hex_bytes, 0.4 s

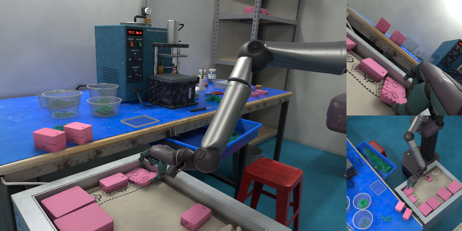R -68 416 761, -45 82 35, -65 -57 51, 40, tips 16 8 124, 15 82 125, 6 44 74, -10 40 66, -21 39 59. Camera 466, 1 28 96, 100 -4 0

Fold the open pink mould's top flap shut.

80294E76E800800800C2B7F68297FD800800800800800800800800800800800800
